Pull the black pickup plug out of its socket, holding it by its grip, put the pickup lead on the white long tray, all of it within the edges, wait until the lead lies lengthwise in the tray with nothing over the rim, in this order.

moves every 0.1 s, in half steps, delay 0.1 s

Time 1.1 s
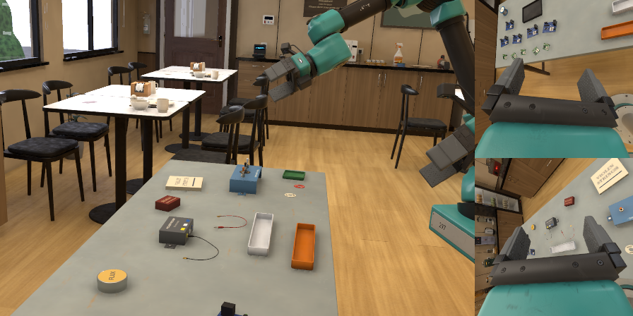C514 R522540610414548482518561577094 L584555467419557487523553582094

hold
R498504494502500499500
R492510486504498498496
R483524468507496497500
R475538450511496495496
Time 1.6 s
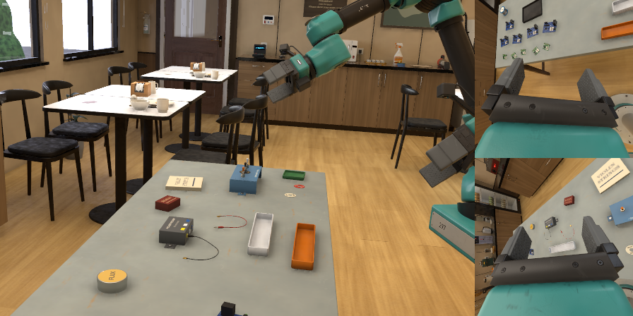C514 R521542608415549483518559579090 L584555467419557486523553582094

R467548436515494494500
R465552430517494495497
R463554427517494495500
R462554423520494496496
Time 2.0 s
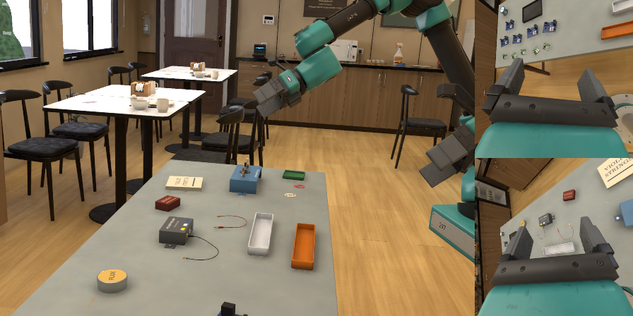C514 R514553593418555485517548586083 L584555467419557486523553582094

R461554427518494497500
R460556424519496499496
R460556425520496501500
R463556427518496501497
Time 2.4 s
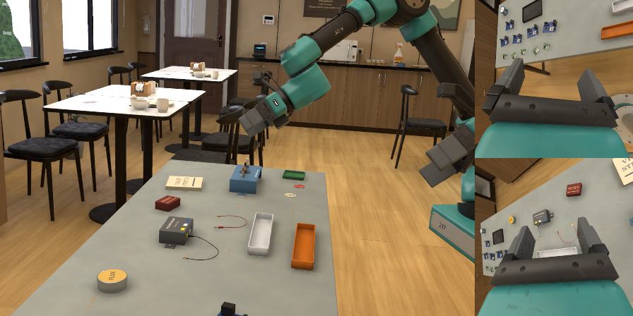C514 R505565576419558490514535593075 L584556467419557486523553582094

R461556427518498501500
R463556427519498503496
R464560428517500504500
R465560432518500506495
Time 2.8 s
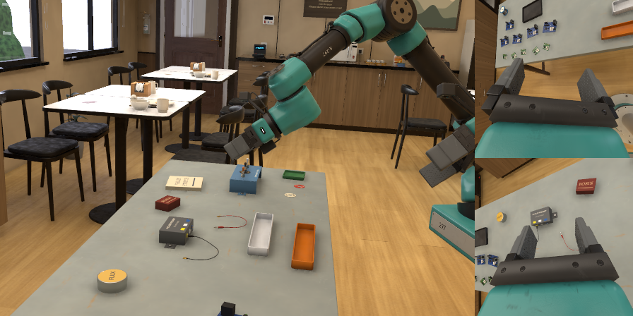C514 R497577560419558497512522597068 L584555467419557486523553582094

R466560434518500506500
R467560436516500506496
R468564438514502507500
R468564439514502507496
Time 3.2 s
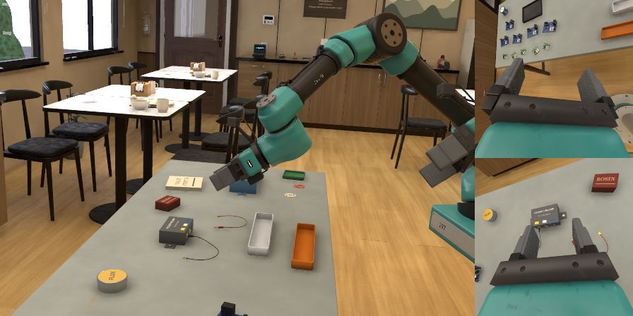C514 R490591546416555504512510599059 L584555467419557486523553582094

R470562443514502507500
R473558446513504510500
R479546459510504509500
R487532473
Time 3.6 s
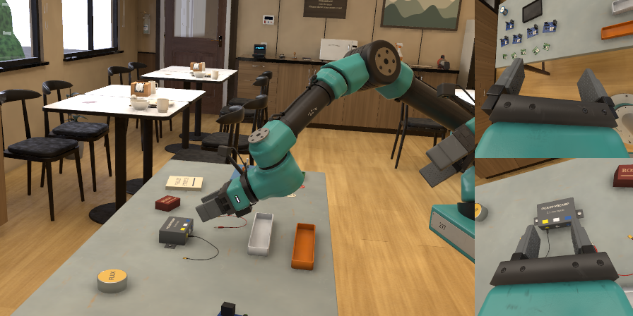C514 R484604534414549512514501599055 L584555467419557486523553582094

R492514486502500504500
hold
R500500500
R500500500500500500483
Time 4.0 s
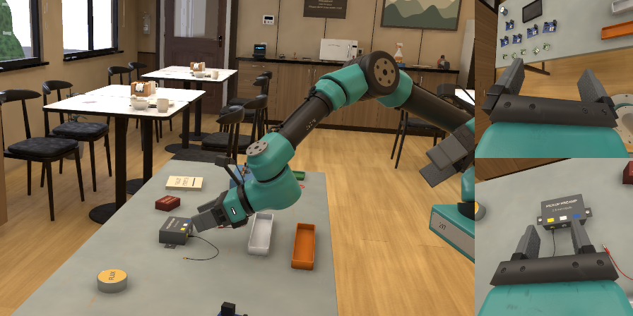C514 R482607531413547513514500599055 L584555467419557486523553582094

R500500500
hold
hold
hold
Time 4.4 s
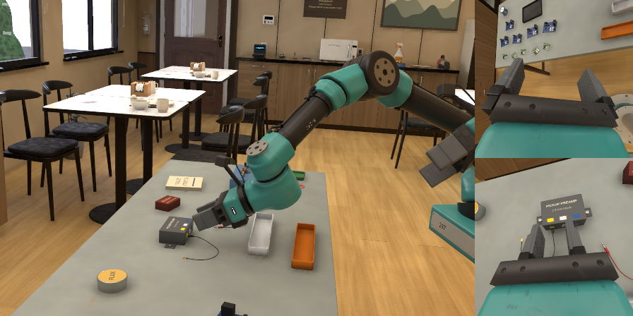C514 R482607531413547513514500599038 L584555467419557486523553582094

hold
R492512497500500500491
R487524495500500500480
R482532494
R481528495500500500488
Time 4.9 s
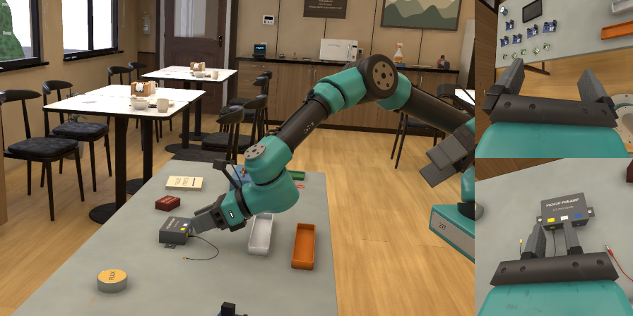C514 R481610530413547513514500599028 L584555467419557486523553582094

R481520497
R489508500
R496502502
R498500501
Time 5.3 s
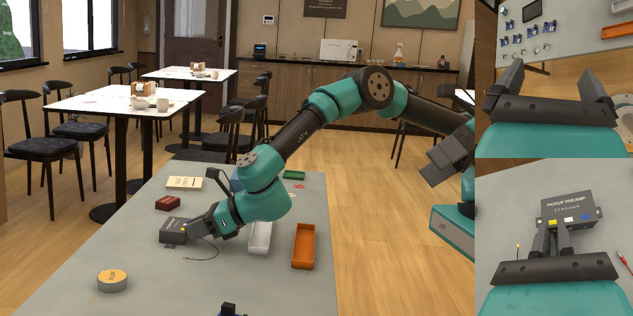C514 R478614530413547513515500599016 L584555467419557486523553582094

R498500501500498500484
hold
R500500500
hold
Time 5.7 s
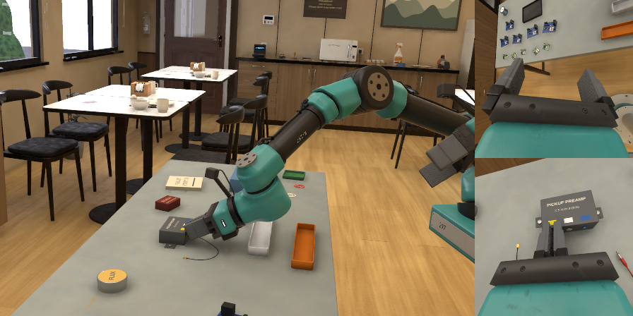C514 R477614530413547512514500599005 L584555467419557486523553582094

hold
R500500500
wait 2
R506500500
R513500499
R521500498
R524500496
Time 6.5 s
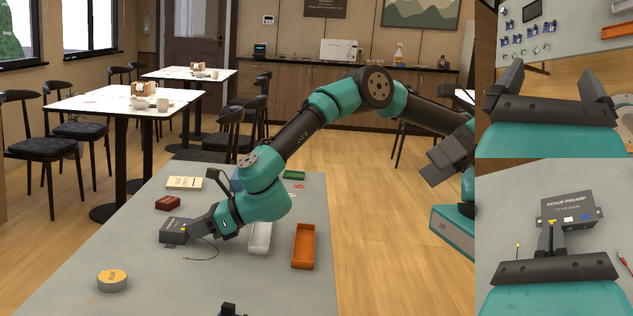C514 R478614530412547512513500599004 L584555467419557487523553582094

R521500498
R513500499
R507500497
hold
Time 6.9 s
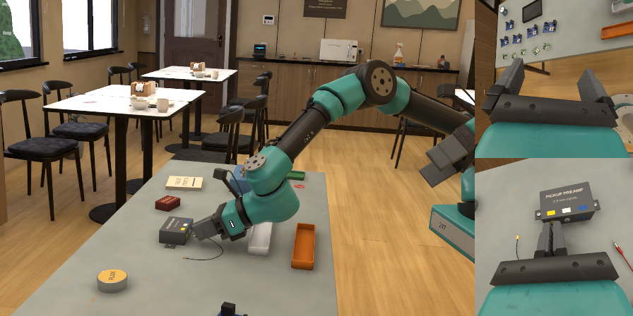C514 R482614529413547512514500599004 L584555467419557487523553582094

R500500500
hold
R500498500
R499494498500498500500
R498486496500496500500
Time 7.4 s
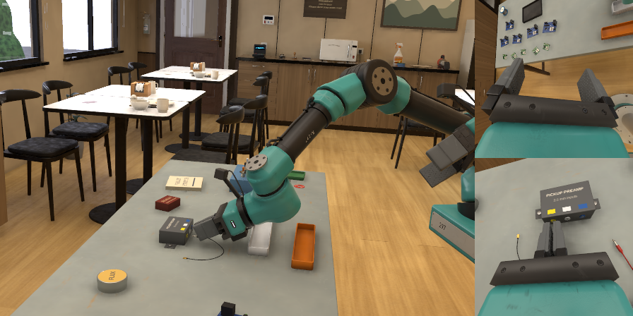C514 R482614529413547512513500599004 L584555467419557486523553582094

R496474491499490503500
R493460483497486503500
R487448473495480504500
R480438463497474508500
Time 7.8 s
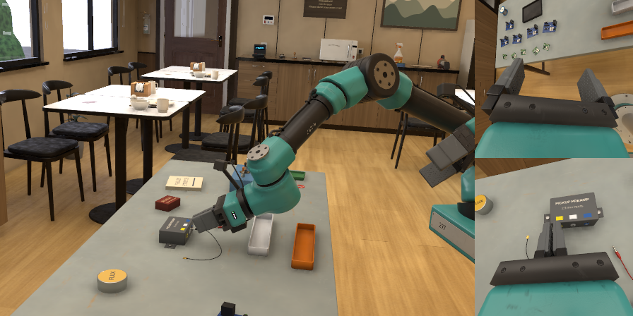C514 R481607526411546504505502600004 L584555467419557487523553582094

R476428453496470510500
R473416446496468512500
R474414448496466512500
R479414455496466512500
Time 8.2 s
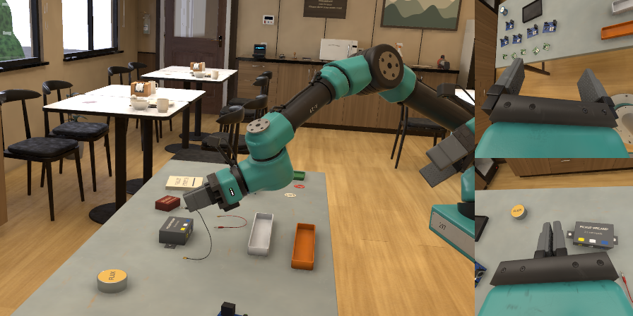C514 R476591515409539483482503598004 L584555467419557486523553582094

R485410465499466513500
R497414477502468510500
R511422500505468507500
R525438518508468503500
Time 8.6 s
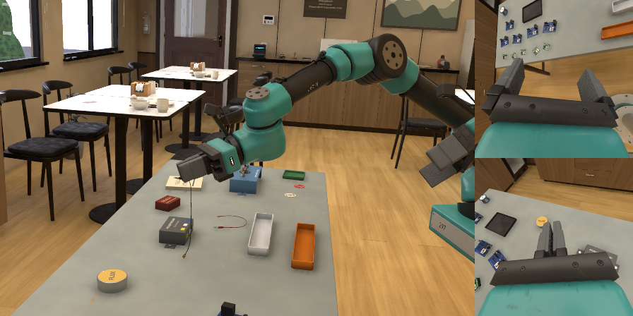C514 R474572509414531461459501591004 L584555467419557487523553582094

R536454535510468498500
R546470548511470495500
R556488561512472493500
R564500566511472491500
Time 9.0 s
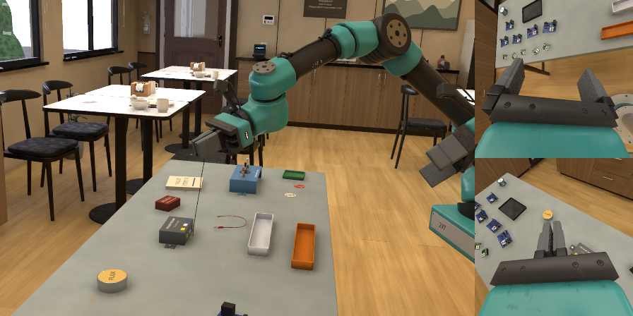C514 R482562517425536445439494579004 L584555467419557487523553582094

R568508576511470489500
R571512577509470490500
R570512579509472490500
R568512576507474491500
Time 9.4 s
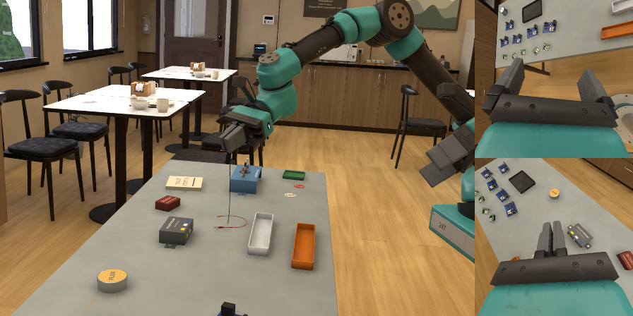C514 R495563531439544434425493565004 L584555467419557487523553582094

R569512578506474489500
R566512575506476489500
R561510568505478491500
R553508560503480492500
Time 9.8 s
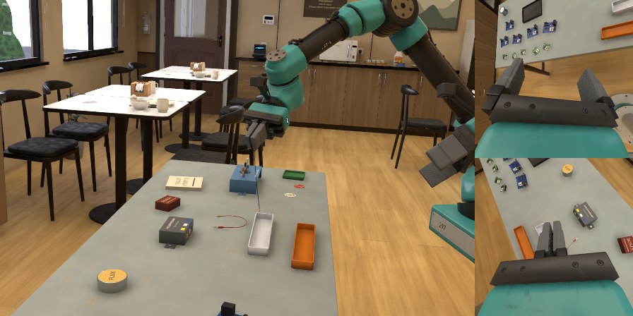C514 R511566550457552426412496548004 L584555467419557487523553582094

R542506550503484492500
R532506536502488495500
R523506523502492495500
R512504514
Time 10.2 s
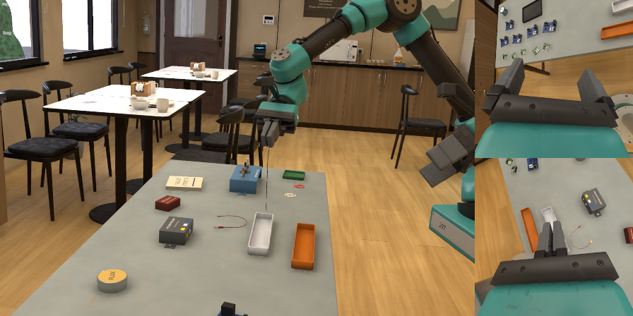C514 R520567559468555423407499538004 L584555467419557487523553582094

hold
R502500504
hold
hold
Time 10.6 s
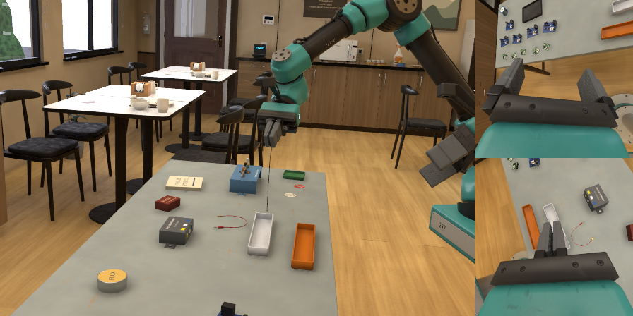C514 R521567561469556423407500537004 L584555467419557487523553582094

hold
hold
hold
R499512498502498499500
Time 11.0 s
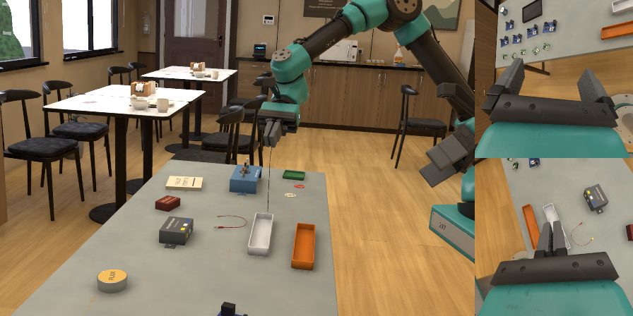C514 R521567561469556423407500537004 L584555467419557487523553582094

R498526496503496497500
R498538490504496494500
R496542480507494495500
R492534456510492498500
